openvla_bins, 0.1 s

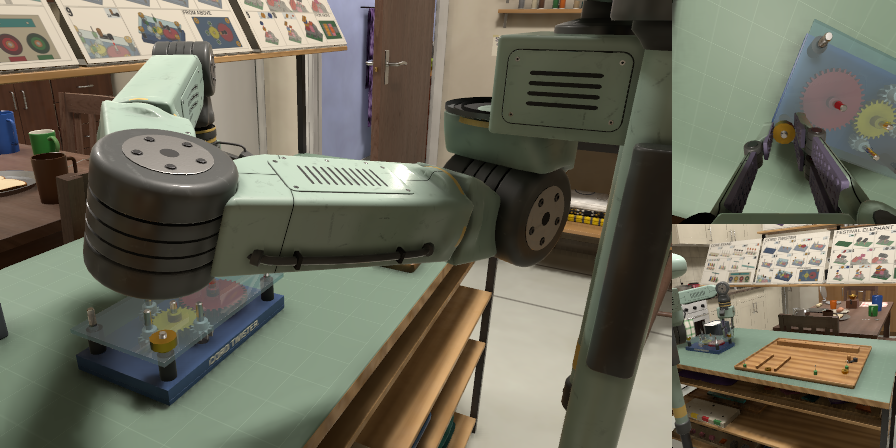R -190 32 758, 0 93 37, -9 37 -93, 25. Base. Camera 384, 0 -93 -36

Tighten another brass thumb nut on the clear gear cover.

129 128 128 129 141 133 31 128 128 128
